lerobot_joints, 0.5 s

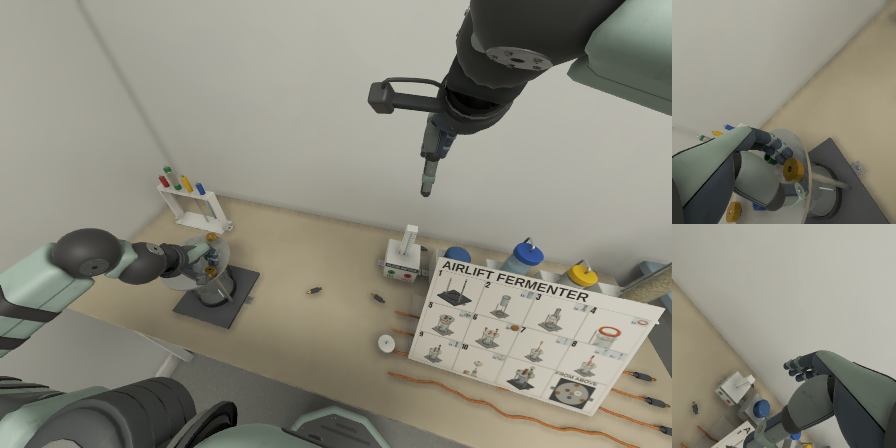R joints 158 8 69 88 75 -31 -12, 456 -22 513, 0 0 -100, 100 0 0, 81, tips 13 -10 103, 18 89 104, 3 90 105, -11 90 102. L joints 114 105 79 136 76 22 -48, 356 416 199, 0 0 -100, -97 -26 0, 33, tips 13 -16 104, 20 -62 105, 5 -62 105, -8 -34 55. Torso joints 744. Base. Camera 129 25 717, 66 19 -73, 28 -96 0
{"right_j1.pos": 157.9, "right_j2.pos": 7.9, "right_j3.pos": 68.5, "right_j4.pos": 87.6, "right_j5.pos": 74.6, "right_j6.pos": -31.2, "right_j7.pos": -11.9, "right_grip.pos": 100, "right_thumb_x.pos": 12.5, "right_thumb_y.pos": -10.4, "right_thumb_z.pos": 103.3, "right_index_x.pos": 17.8, "right_index_y.pos": 89.0, "right_index_z.pos": 104.3, "right_middle_x.pos": 3.3, "right_middle_y.pos": 89.6, "right_middle_z.pos": 105.3, "right_ring_x.pos": -10.6, "right_ring_y.pos": 89.9, "right_ring_z.pos": 102.2, "left_j1.pos": 113.5, "left_j2.pos": 104.6, "left_j3.pos": 78.7, "left_j4.pos": 136.1, "left_j5.pos": 75.8, "left_j6.pos": 22.5, "left_j7.pos": -47.7, "left_grip.pos": 41, "left_thumb_x.pos": 12.7, "left_thumb_y.pos": -16.3, "left_thumb_z.pos": 104.1, "left_index_x.pos": 19.9, "left_index_y.pos": -61.9, "left_index_z.pos": 105.0, "left_middle_x.pos": 5.1, "left_middle_y.pos": -62.0, "left_middle_z.pos": 105.4, "left_ring_x.pos": -8.1, "left_ring_y.pos": -33.8, "left_ring_z.pos": 55.3, "t1.pos": 743.7, "forward.pos": 0.0, "left.pos": 0.0, "turn_left.pos": 0.0}

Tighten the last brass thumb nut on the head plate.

{"right_j1.pos": 157.9, "right_j2.pos": 8.0, "right_j3.pos": 68.5, "right_j4.pos": 87.6, "right_j5.pos": 74.6, "right_j6.pos": -31.2, "right_j7.pos": -11.9, "right_grip.pos": 100, "right_thumb_x.pos": 12.5, "right_thumb_y.pos": -10.3, "right_thumb_z.pos": 103.3, "right_index_x.pos": 17.8, "right_index_y.pos": 89.0, "right_index_z.pos": 104.3, "right_middle_x.pos": 3.3, "right_middle_y.pos": 89.6, "right_middle_z.pos": 105.3, "right_ring_x.pos": -10.6, "right_ring_y.pos": 89.9, "right_ring_z.pos": 102.2, "left_j1.pos": 113.4, "left_j2.pos": 104.6, "left_j3.pos": 78.5, "left_j4.pos": 136.2, "left_j5.pos": 75.6, "left_j6.pos": 22.6, "left_j7.pos": -47.6, "left_grip.pos": 29, "left_thumb_x.pos": 12.7, "left_thumb_y.pos": -20.3, "left_thumb_z.pos": 104.1, "left_index_x.pos": 19.9, "left_index_y.pos": -57.9, "left_index_z.pos": 105.0, "left_middle_x.pos": 5.1, "left_middle_y.pos": -55.4, "left_middle_z.pos": 105.4, "left_ring_x.pos": -8.1, "left_ring_y.pos": -33.8, "left_ring_z.pos": 55.4, "t1.pos": 743.7, "forward.pos": 0.0, "left.pos": 0.0, "turn_left.pos": 0.0}
